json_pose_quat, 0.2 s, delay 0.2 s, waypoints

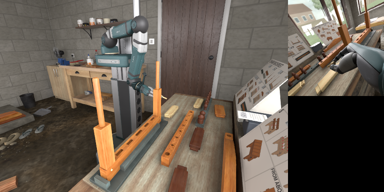R 146 456 894, -37 84 -41, 91 42 4, 2, tips 15 35 124, 16 60 125, 6 45 63. Base. Camera 904 786 1199, -81 -48 -34, -50 86 -2
{"arm": {"position": [0.146, 0.456, 0.894], "rotation": [0.449, -0.441, -0.713, -0.308], "gripper": 0.002, "thumb": [0.015, 0.035, 0.124], "index": [0.016, 0.060, 0.125], "middle": [0.006, 0.045, 0.063]}, "base": [0.000, 0.000, 0.000]}

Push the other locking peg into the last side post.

{"arm": {"position": [0.247, 0.433, 0.855], "rotation": [0.578, -0.581, -0.467, -0.332], "gripper": 0.000, "thumb": [0.016, 0.047, 0.120], "index": [0.018, 0.048, 0.121]}}
